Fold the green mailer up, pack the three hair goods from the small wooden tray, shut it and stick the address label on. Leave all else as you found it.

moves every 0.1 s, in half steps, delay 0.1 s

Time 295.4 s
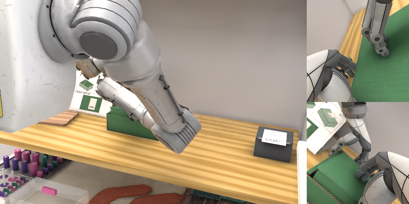C518 R483609560509598518528481594062t513516634i525594635m506595635r488591632e516582452 L479617592500600500401500486084t510500633i526401636m506399636r489397631e396516550

R497526490515498493500t499495500i500497500m501495500
Rt499495500i500497500m500494500 Li500498500
Ri500497500
Ri500497500 Li499498499
R500500497m500494500 L500494500
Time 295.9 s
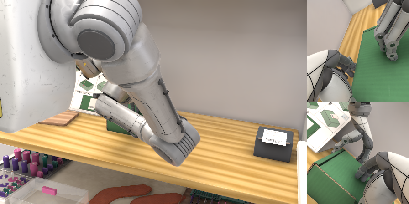C518 R482613558514595529526468591065t512512634i525592635m507593635r488591632e516586446 L479617592500600500401500486085t510500633i526399636m506399636r489397631e396516550

R499486496i500497500e506490510 L505486506
R503462495t500501500i500497500m500496500r500497500e512486514 L505466509t500502500i500498500m500498500r500498500
R512426492503502500500t501505500i500495500m500497500r500494500e519480516 L503432503t500503500i500497500m500497499
R530412482506508500500t501508500i500493500m500495500r500491500e525482508 L489408491501500504500r500498500
R558424469512514498500t502511500i500490500m500492500r500490500e535490483 L467412468501500510500m500498500
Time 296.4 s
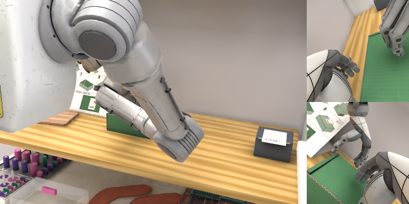C518 R484604558514595530527468591057t513514634i525587635m507587635r488587632e518584447 L480608594500600500401500486090t510502633i525396635m506397635r488396632e396511550

R583446458516518497500t502511500i500489500m500490500r500489500e541502459 L447432450497500515500
R594460454517520496500t500501500i500499500m500499500r500495500e543506445 L434452441496500520500
R597468451519522497500t501514497i499492499m500495499r500495500e540506442 L438470445496500520500
R597470454520524496500t500501500i500498500m500498500e537504442 L461486467
R582474461517520496500t501503500i500496500m500495500
